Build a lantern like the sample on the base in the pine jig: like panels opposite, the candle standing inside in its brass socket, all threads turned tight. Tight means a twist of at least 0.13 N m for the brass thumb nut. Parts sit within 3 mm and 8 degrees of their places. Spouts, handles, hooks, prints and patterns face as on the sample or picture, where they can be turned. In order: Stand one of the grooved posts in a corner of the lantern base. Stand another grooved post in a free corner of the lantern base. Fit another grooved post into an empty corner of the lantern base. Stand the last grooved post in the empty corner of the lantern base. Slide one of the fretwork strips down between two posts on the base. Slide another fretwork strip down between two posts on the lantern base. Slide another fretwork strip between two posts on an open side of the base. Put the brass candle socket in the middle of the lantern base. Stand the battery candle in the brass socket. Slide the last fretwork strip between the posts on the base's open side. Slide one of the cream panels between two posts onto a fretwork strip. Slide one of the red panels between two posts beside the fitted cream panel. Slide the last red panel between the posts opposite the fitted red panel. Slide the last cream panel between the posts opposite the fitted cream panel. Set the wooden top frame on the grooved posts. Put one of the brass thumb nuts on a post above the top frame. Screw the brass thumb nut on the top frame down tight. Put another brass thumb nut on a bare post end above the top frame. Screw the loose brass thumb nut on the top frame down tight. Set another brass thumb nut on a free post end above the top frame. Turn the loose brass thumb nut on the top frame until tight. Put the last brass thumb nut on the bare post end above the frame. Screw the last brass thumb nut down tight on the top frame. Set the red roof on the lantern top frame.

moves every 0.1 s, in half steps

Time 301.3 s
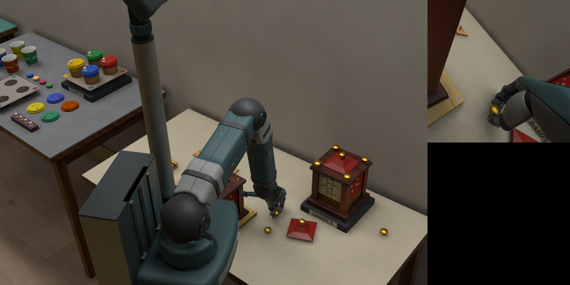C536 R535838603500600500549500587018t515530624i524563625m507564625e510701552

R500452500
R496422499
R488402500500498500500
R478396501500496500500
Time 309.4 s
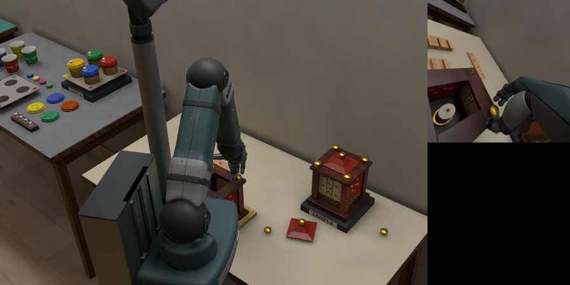C536 R503795604500600500528500596037t515521624i524573626m507573625e487663538

R517500509500504500500
R530500516500506500500
R512502512500502500500
R487500506500496500500
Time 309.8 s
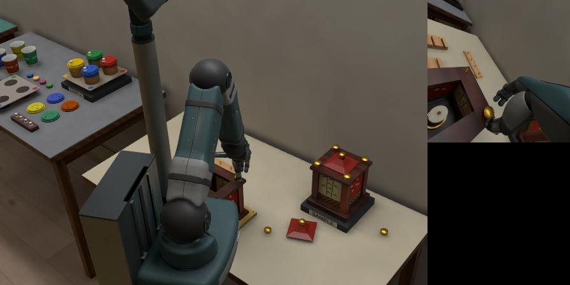C536 R506795606500600500531500595039t515519624i524573626m507573625e488664539

R473498508500494500500
R472498514500494500500
R471500520500492500500t502503500
R469500520500492500500t501505500
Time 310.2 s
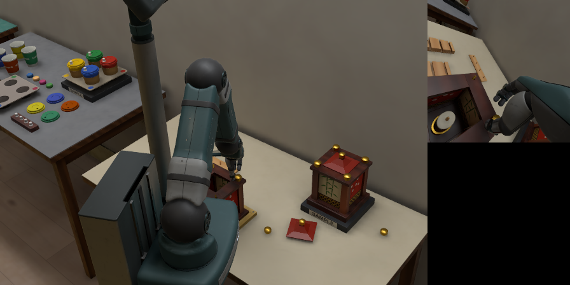C536 R499795609500600500525500597039t515519624i524573626m507573625e486664540

R482500497t501505500
R500500474502502500500t500501500
R519500468502506500500
R530500476500508500500
